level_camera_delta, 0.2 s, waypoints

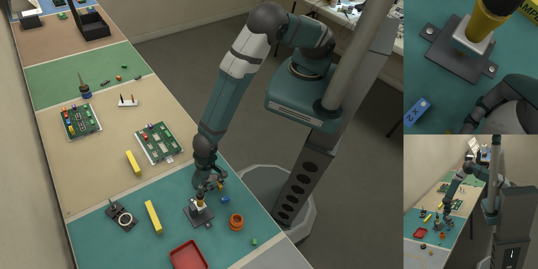R 53 838 494, 57 80 18, -76 60 -24, 9, tips 18 14 125, 20 37 110, 6 40 64. Base. Camera 849, 1 75 66, 100 -1 0

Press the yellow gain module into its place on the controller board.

R501501504500529500491t501505500i500500500m500500500 B500500500
